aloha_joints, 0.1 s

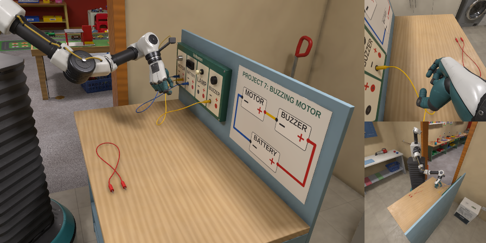R joints 19 47 73 8 -105 153, 363 -688 1007, 34 -40 -85, -92 -34 -21, 18, tips 17 24 106, 17 70 108, 7 43 74, -10 40 66, -21 39 59. Torso joints 445. Base. Camera -711 -1176 1464, 83 33 -45, 40 -92 5
[0.337, 0.823, 1.280, 0.134, -1.841, 2.669, 0.18, 0.017, 0.024, 0.106, 0.017, 0.070, 0.108, 0.007, 0.043, 0.074, -0.010, 0.040, 0.066, -0.021, 0.039, 0.059, 0.445, 0.000, 0.000, 0.000]

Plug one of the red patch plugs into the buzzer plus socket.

[0.338, 0.821, 1.278, 0.133, -1.840, 2.668, 0.19, 0.017, 0.023, 0.107, 0.017, 0.070, 0.107, 0.007, 0.043, 0.075, -0.010, 0.040, 0.066, -0.022, 0.039, 0.059, 0.445, -0.008, 0.012, -0.117]
